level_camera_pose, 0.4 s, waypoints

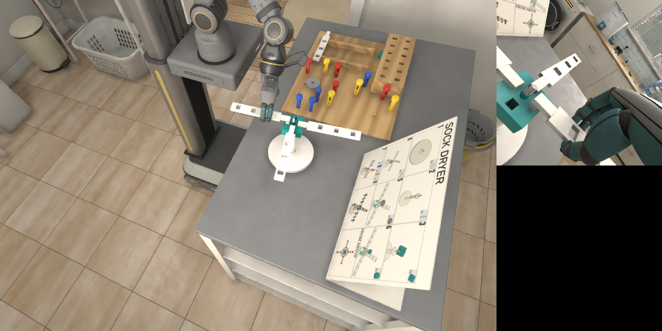R 9 679 554, -8 100 0, -26 -2 -96, 22, tips 13 23 104, 18 57 105, 4 57 105. Base. Camera 1717, -6 87 49, 100 7 0
R502670389492600500474498404022t500500500i500500500m500500500 B500500500

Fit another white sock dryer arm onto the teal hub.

R503672388492600500474498404007t502517496i499488497m500494498 B500499500
